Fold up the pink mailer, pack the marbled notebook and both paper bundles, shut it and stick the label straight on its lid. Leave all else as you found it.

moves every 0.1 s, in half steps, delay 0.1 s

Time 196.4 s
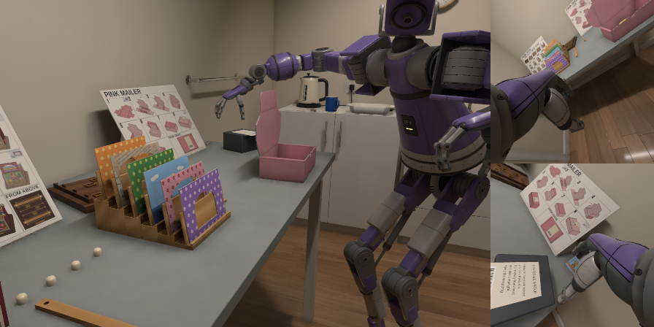C515 R483551635493600499402493483092t515493625i521601626m504600625r488601622e583492649 L608545420487599494597512477058t515489625i521417625m504417625r488416622e706503440

R393526516506538494500
R397530516508538494500t500498500i500501500r500502500
R407548516506532496500
R425566514504522498500e413536413
R457570511504512498500
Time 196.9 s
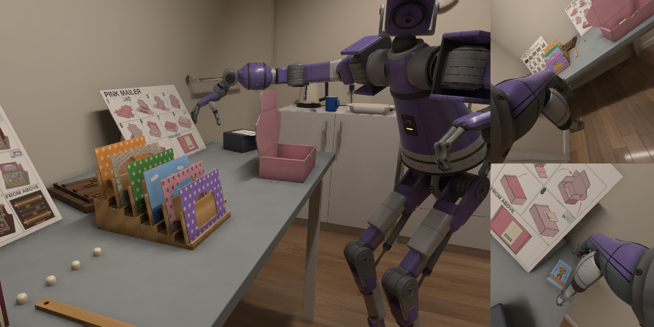C515 R456559639500600503401500515096t515491624i521602625m504603625r488604622e555508633 L609545420487599494597512477058t515489625i521417625m504417625r488416622e706503440

R480562505
R494550502
R498536502502500502500
R498520500
R500508502
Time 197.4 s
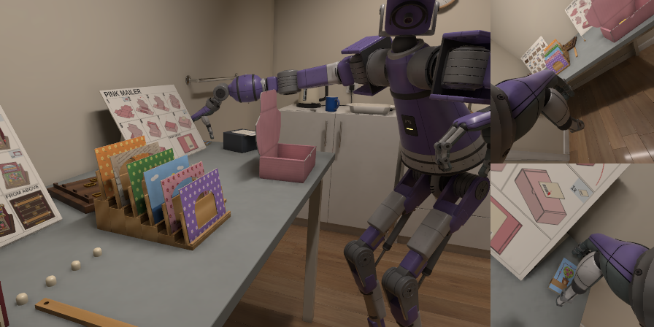C515 R450574641502600505402501520096t515491624i521603625m504603625r488604622e546514621 L609545420487599494597512477058t515489625i521417625m504417625r488416622e706503440

hold
R500500500
hold
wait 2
R500498498
hold
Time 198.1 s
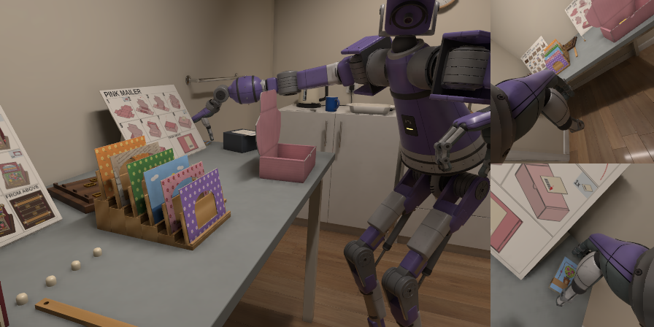C515 R450575641501600505402500520096t515491624i521603625m504603625r488604622e546514621 L609545420487599495597512477058t515489625i521417625m504417625r488416622e706503440

hold
hold
R500510502500502500500
R502520504500504500500
R502524504500506500500
R502520502
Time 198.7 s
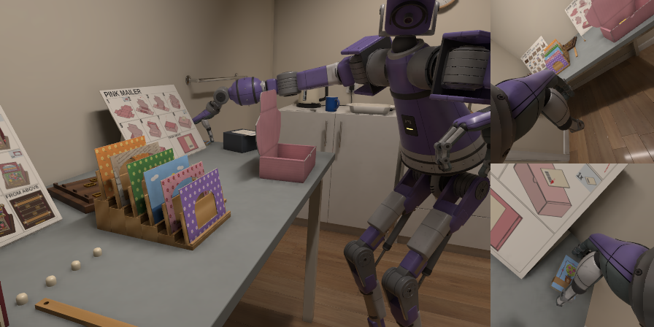C515 R451578641501600505402500522096t515491624i521603625m504603625r488604622e546515621 L609545420487599495597512477058t515489625i521417625m504417625r488416622e706503440

R502514502500502500500
hold
hold
Rt500506501i500497500m500497500r500498500
Rt500511501i500492500m500492500r500492500
Rt500513501i500488500m500488500r500488500
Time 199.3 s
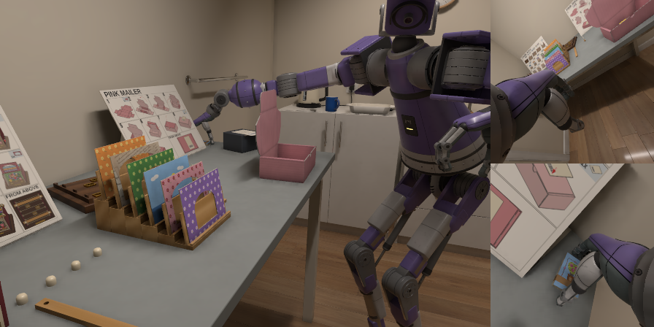C515 R451580641501600505403500523095t515492624i521601625m504603625r488603622e545517620 L609545420487599495597512477058t515489625i521417625m504417625r488416622e706503440

Rt500506500i500490500m500488500r500488500
Rt500500499i500499500m500495500r500495500
Rt500502500i500499500m499500500r500501500
Rt500510501i500496500r500501500
Rt500516501i500493501m500498500r500499500
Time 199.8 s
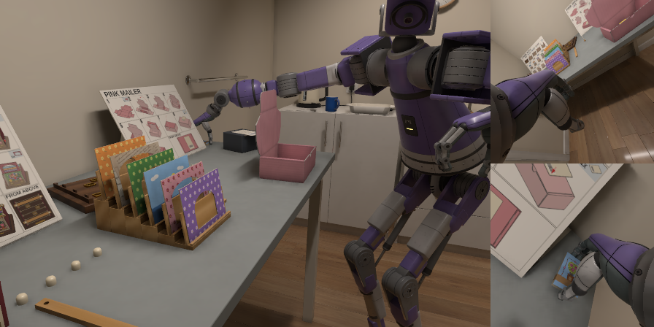C515 R451580641501600505403500523078t515499624i521592625m504592625r488592622e546516620 L609545420487599495597512477058t515489625i521417625m504417625r488416622e706503440

Rt500516501i500492501m500496500
Rt500516500i500490501m500495500
hold
Rt499515500r500497500
hold
R500498500
R500482500
R502460500
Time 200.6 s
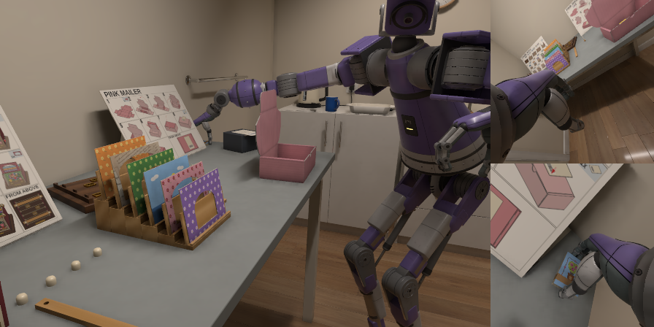C515 R451580641501600505403500523075t515502625i521592626m504593625r487593622e546516620 L609545420487599495597512477058t515489625i521417625m504417625r488416622e706503440

R508436500
R516420499
R530414498500494500500
R544414497500488500500
R561426488498480500500
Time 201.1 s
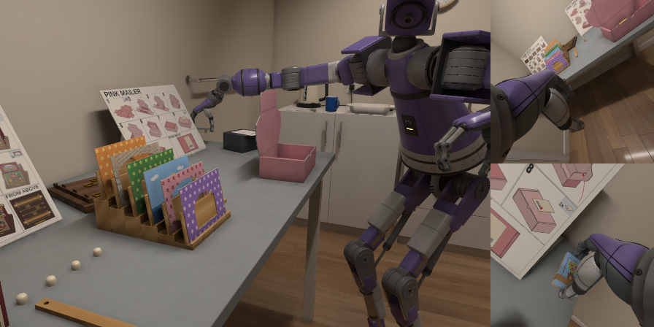C515 R454563641501600505402500522075t515502625i521592626m504593625r487593622e552509630 L609545420487599495597512477058t515489625i521417625m504417625r488416622e706503440

R575448476498472498500
R582466465500466498500
R582482457498464498500
R579494453498464498500
R579498453498464498500
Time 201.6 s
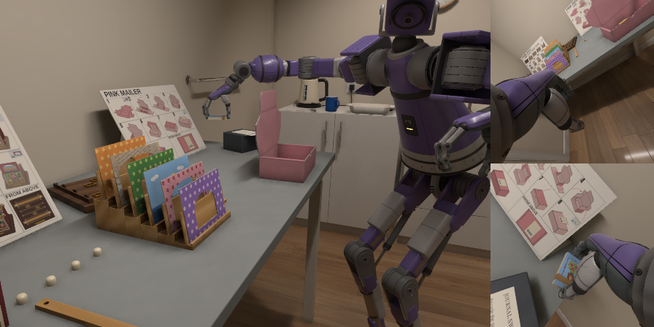C515 R473550634499600506400500497075t515502625i521592626m504593625r487593622e571498645 L609545420487599495597512477058t515489625i521417625m504417625r488416622e706503440

R579498453498464498500e559470523
R579496453498464498500
R577496451498464500500
R573498456498466498500
R546500471498478498500
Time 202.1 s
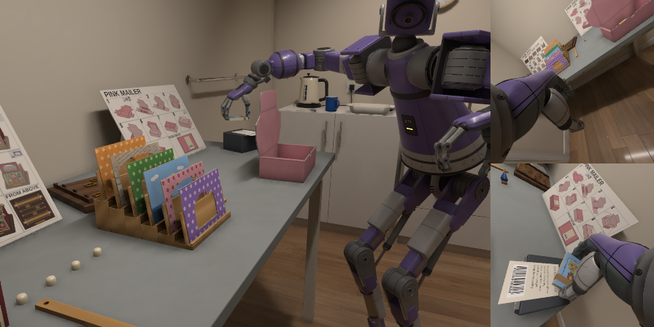C515 R495549621498600506406500465075t515502625i521592626m504593625r487593622e588489651 L609545420487599495597512477058t515489625i521417625m504417625r488416622e706503440

hold
R500502498
hold
hold
B500502494
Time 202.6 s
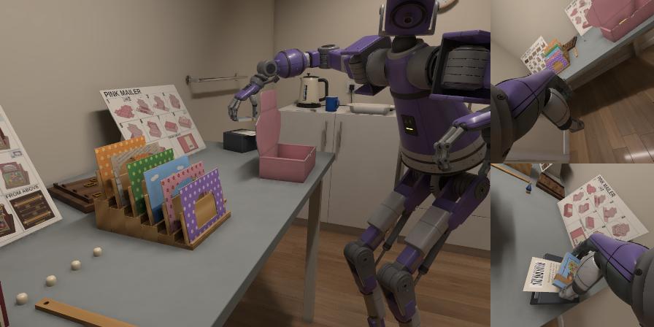C515 R500549618498600505410500456075t515502625i521592626m504593625r487593622e592488651 L609545420487599495597512477058t515489625i521417625m504417625r488416622e706503440

Ri499491500m501495500 B499506484
B499511472
B499515460
B499518451
B499521442
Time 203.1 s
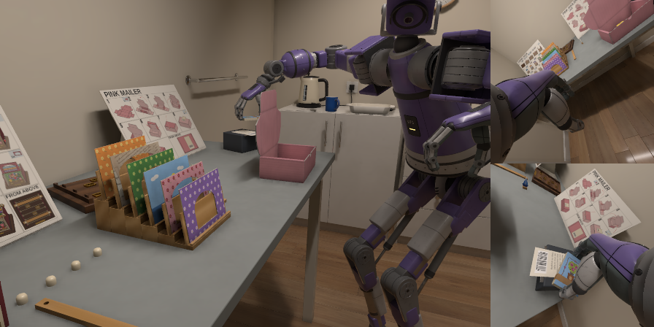C515 R509549625498600505407500463075t515502625i521592625m504593625r487593622e602488651 L601545419486599495594512469058t515489625i521417625m504417625r488416622e700503432

B499524435
B499526429
B498528423
B498529421
B499530421
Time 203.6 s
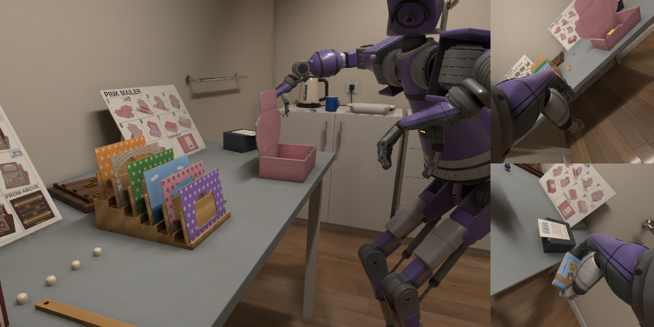C515 R539549643499600505401500487075t515502625i521592625m504593625r487593622e636488646 L578545421486599499584512447058t515489625i521417625m504417625r488416622e677503408

B499529423
R498500500 B499528424
B499525430
B499523438
B499520445
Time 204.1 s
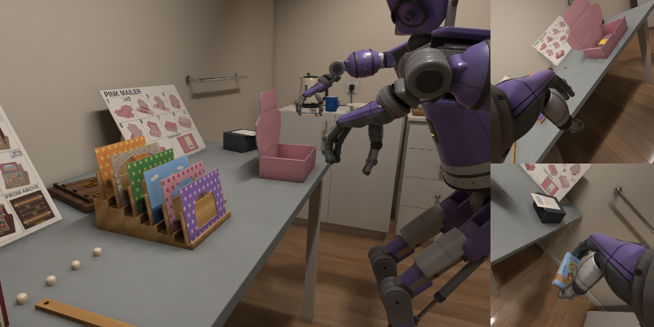C515 R578548653501600505401500515075t515502625i521592625m504593625r487593622e672488629 L553545429486599503566512425058t515489625i521417625m504417625r488416622e645503390

B499516455
B499513465
B499509476
B500504488
hold
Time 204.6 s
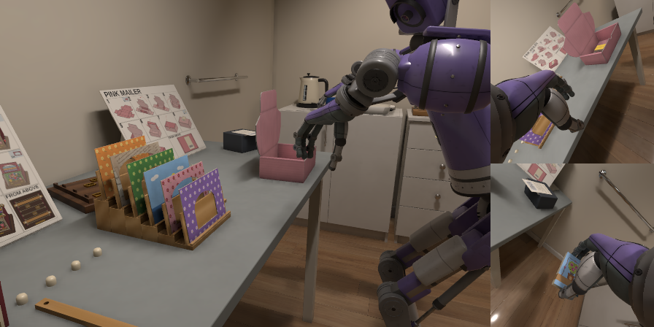C515 R601549654501600505405500531075t515502625i521592625m504593625r487593622e689488615 L540545437487599505553512416058t515489625i521417625m504417625r488416622e625503384

hold
hold
hold
hold
hold
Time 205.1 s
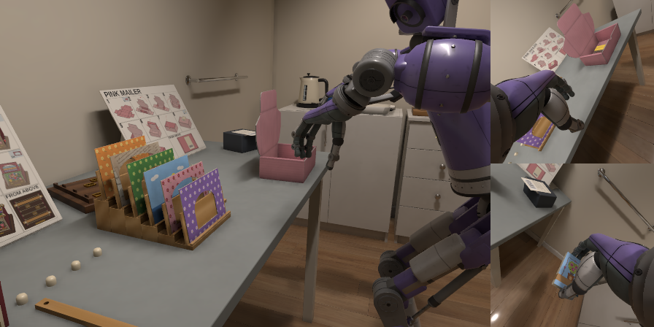C515 R601549655502600505405500531075t515502625i521592625m504593625r487593622e690488615 L540545438487599505553512416058t515489625i521417625m504417625r488416622e624503384

R498500494500498500500
R482502461500486500500
R464504428500472500500
R453506411500466500500
R453506409500466500500
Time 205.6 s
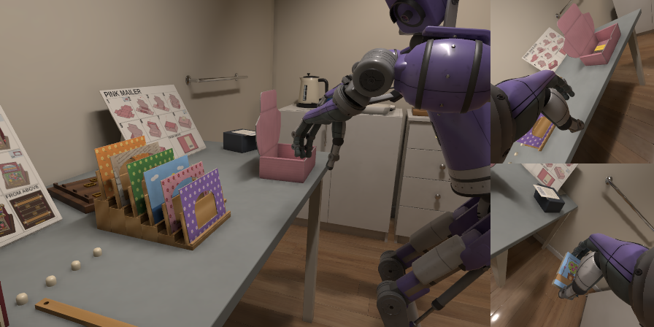C515 R597549647501600505402500521075t515502625i521592625m504593625r487593622e689488616 L540545438487599505553512416058t515489625i521417625m504417625r488416622e624503384

R452506407500464500500
R455506409500464500500
R453506409498466500500
R453506411498466500500
R453506411500466500500
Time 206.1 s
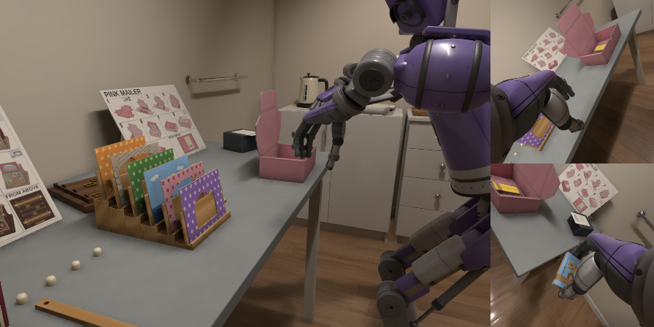C515 R585551622500600505401500489075t515502625i521592625m504593625r487593622e682492620 L540545438487599505553512416058t515489625i521417625m504417625r488416622e624503384

R455506409500466500500
R455506409498466500500
R453506409498464500500
R453506409500464502500e421538515
R453506409500466502500e418534511
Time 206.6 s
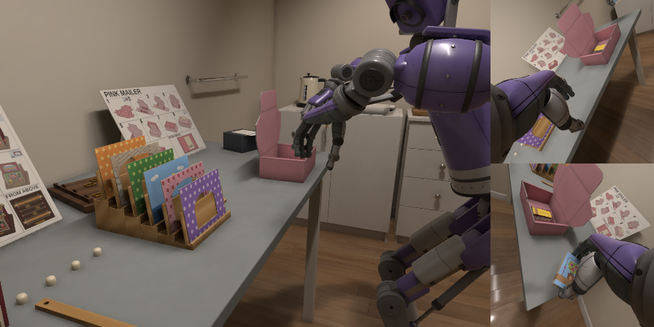C515 R572552598498600505409500458075t515502625i521592625m504593625r487593622e665502626 L540545438487599505553512416058t515489625i521417625m504417625r488416622e624503384

R455506409500466500500
R455508409498466500500
R455506411498466500500
R457506410500466500500
R456508408500466502500
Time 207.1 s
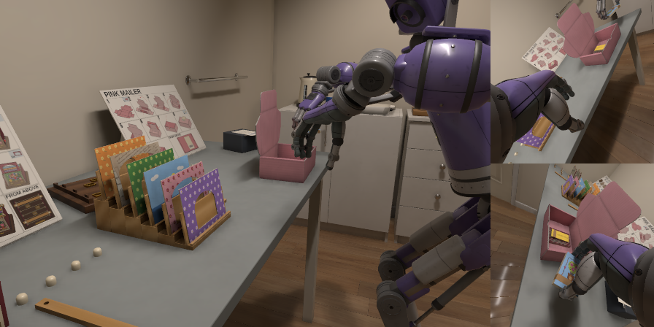C515 R559554573497600503427500431075t515502625i521592625m504593625r487593622e641512626 L540545438487599505553512416058t515489625i521417625m504417625r488416622e624502384

R454508407500466502500e398520468
R455508409500466500500
R455506411500466500500
R454508407500466500500
R459506414500468502500
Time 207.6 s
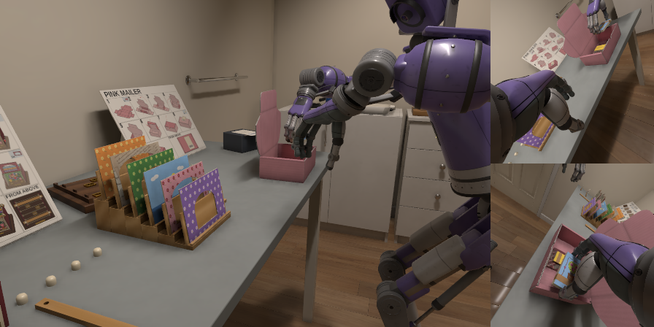C515 R547556549496600503453500412075t515502625i521592625m504593625r487593622e614518617 L540545438487599505553512416058t515489625i521417625m504417625r488416622e624502384

R475504447498480502500
hold
R502500500
Rt499516500i501491501
hold
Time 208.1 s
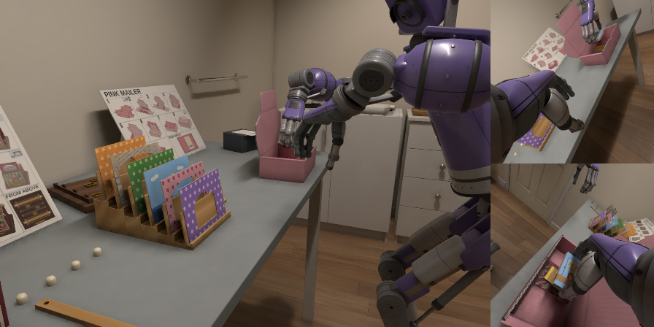C515 R541557537495600501467500406075t515502625i521592625m504593625r487593622e602521609 L540545438487599505552512416058t515489625i521417625m504417625r488416622e624503384

hold
R490528499
R484556497500502500500
R488562499
R496554500e504516496
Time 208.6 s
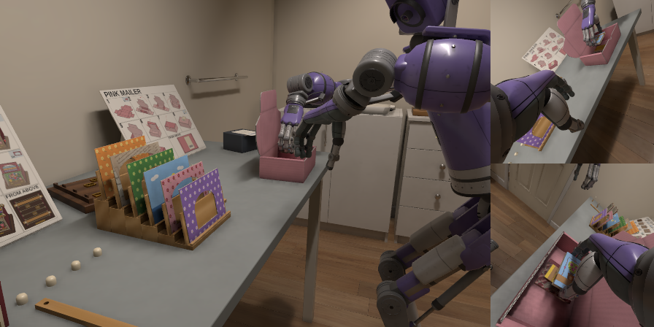C515 R539563536495600501466499406075t514502624i522592626m505593625r488593621e602523608 L540545438487599505553512416058t515489625i521417625m504417625r488416622e624503384

R500540500e502510498
R500530500502500500500t500512500i500493500m500497500r500498500e504514496
R500518500t500504500i500498500m500499500r500499500e502508496
Rt500499500i500501500m500501500r500501500
Rt500499500i500502500m500502500r500502500
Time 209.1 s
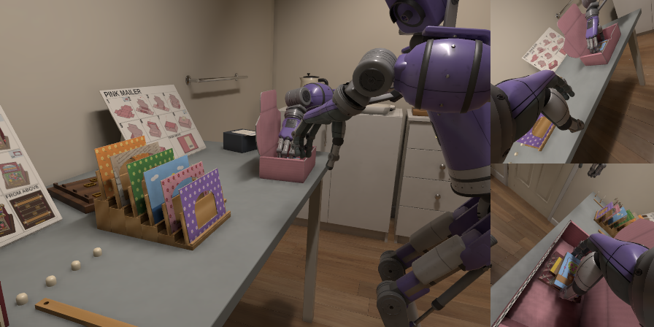C515 R539573536495600502466500406076t514501624i522592625m505593625r488593621e603527607 L540545438487599505553512416058t515489625i521417625m504417625r488416622e624502384

Rt500499500i500502500m500502500r500502500
Rt500498500i500502500m500503500r500503500
Rt500495500i500505500m500505500r500505500
hold
Ri499503500
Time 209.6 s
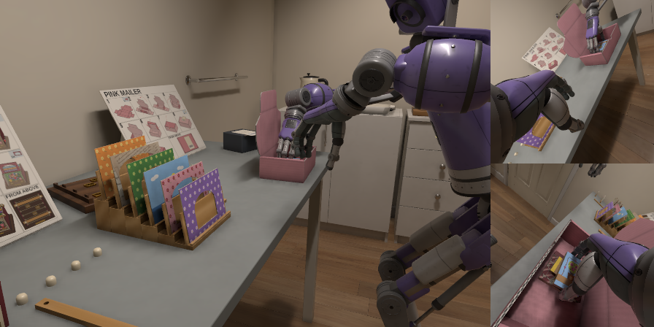C515 R539573536495600502466500406085t514497624i522596625m505597625r487597622e603527607 L540545438487599505553512416058t515489625i521417625m504417625r488416622e624502384

hold
Rt501500500
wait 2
R500470500 L497502520502514504500i500499500r500499500
R502440502i500499500m500499500 L496504540505530510500t500501500m500499500
R504424508498496504500 L495506548505536512500
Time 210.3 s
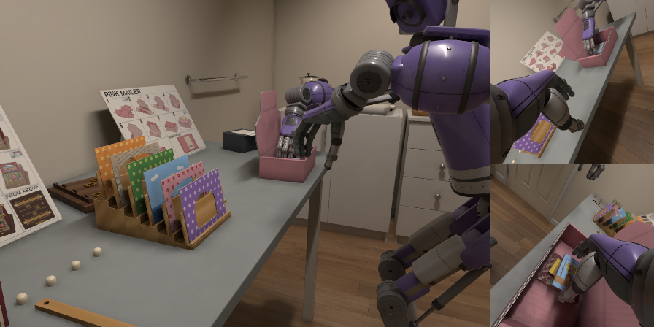C515 R539569537495600502466500406090t515495624i521599625m504599625r487599621e602526607 L539545441485599507546514412058t515489625i521417625m504417625r488416622e623503383

R511422517496490506500t500502500i500498500m500498500r500498500 L495508550505536512500t500502500i500499500r500499500
R520442535495484512500t500506501i500498500 L495506550505536512500m500499500
R529470546493478518500t500503500i500498500m500498500r500498500 L495506550505536512500i500499500m500499500r500499500
R531486554491476521500t500504500i500498500r500498500 L495506550505536512500i500499500e452514501
R531494554491476521500t500508501i500495501m500497500r500497500 L495506548505534512500t500501500i500499500m500499500r500499500e450510503
